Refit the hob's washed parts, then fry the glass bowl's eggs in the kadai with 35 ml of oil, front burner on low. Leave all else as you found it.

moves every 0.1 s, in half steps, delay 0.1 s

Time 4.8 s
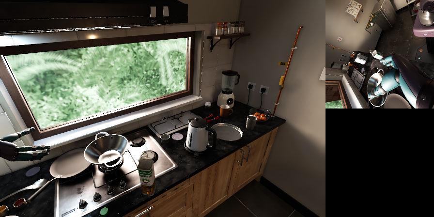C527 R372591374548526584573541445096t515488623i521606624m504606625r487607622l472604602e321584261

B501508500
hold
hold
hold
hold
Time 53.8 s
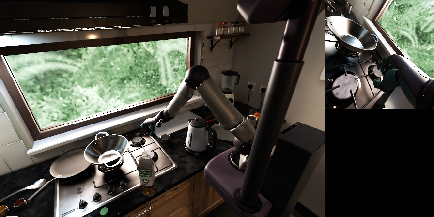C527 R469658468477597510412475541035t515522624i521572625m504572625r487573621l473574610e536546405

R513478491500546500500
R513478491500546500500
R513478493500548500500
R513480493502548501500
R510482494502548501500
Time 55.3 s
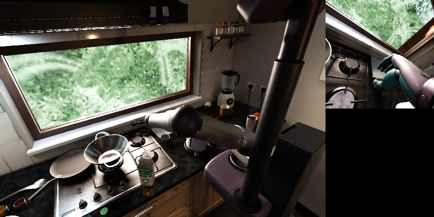C527 R472648468497595532492468594035t515522624i521572625m504572625r487573621l473574610e515572354

R499494502504524500500
R502496501503514499500
hold
R504498500
hold
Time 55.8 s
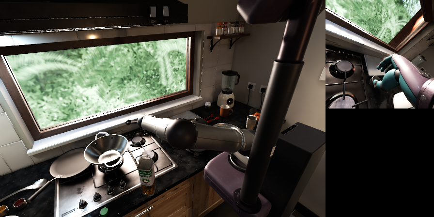C527 R472647469502594535505465594035t515522624i521572625m504572625r487573621l473574610e513576353

hold
B500502500
B500507500
B499515500
B499523500
B498531500
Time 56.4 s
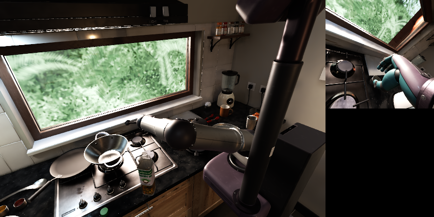C527 R469647467502594535505465594035t515522624i521572625m504572625r487573621l473574610e509577350

B498539500
B497545500
B497551500
B497556499
B497560499
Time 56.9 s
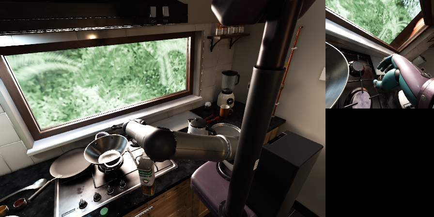C527 R450647455502594535505465594035t515522624i521572625m504572625r487573621l473574610e489577337

B497563500
B496565500
B496567500
B496567499
B497566500
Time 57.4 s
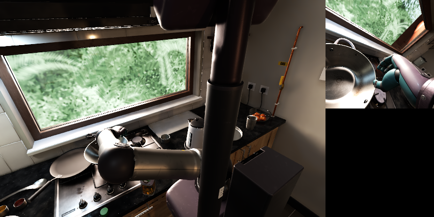C527 R423647437502594535505465594035t515522624i521572625m504572625r487573621l473574610e461577320

B497564500
B497561500
B497557499
B497552500
B497547500
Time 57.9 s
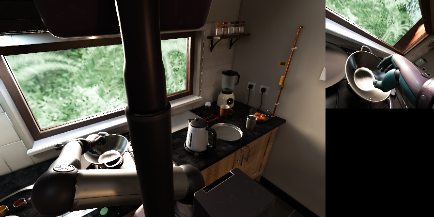C527 R396647421502594535506465594035t515522624i521572625m504572625r487573621l473574610e435576303

B497540500
B498533500
B499526500
B499518500
B499510500
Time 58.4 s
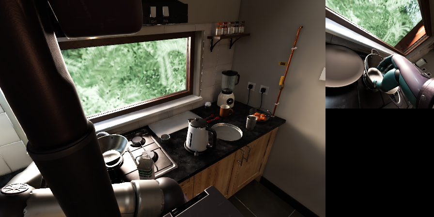C527 R381647411502594535506465594035t515522624i521572625m504572625r487573621l473574610e422576295

hold
hold
hold
hold
hold
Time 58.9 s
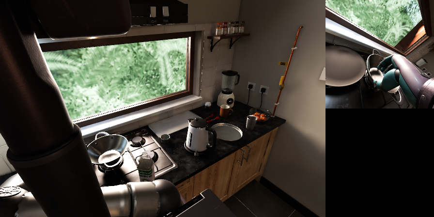C527 R380647410502594535506465594035t515522624i521572625m504572625r487573621l473574610e421576294

R503502499503506499500
R504504500508514497500
R506510501513524496500
R504512500519530494500
R505514503521536493500
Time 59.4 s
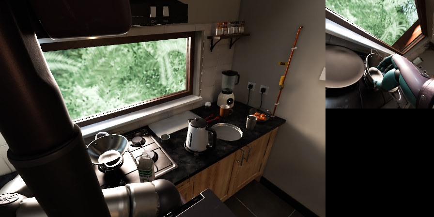C527 R381648410507592539513461591035t515522624i521572625m504572625r487573621l473574610e418585292

R505516503522538491500
R507516504522538491500
R507518504522538491500
R507520504521538493500
R508528506521534495500
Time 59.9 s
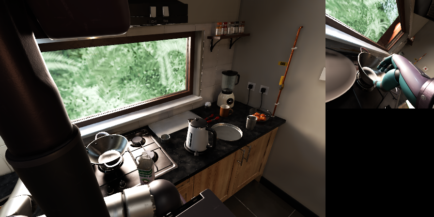C527 R382652412524584549534445577035t515522624i521572625m504572625r487573621l473574610e413604295

R514546516513524496500
R520562526508512497500
R525568531
R523562530
R520552526500500500500
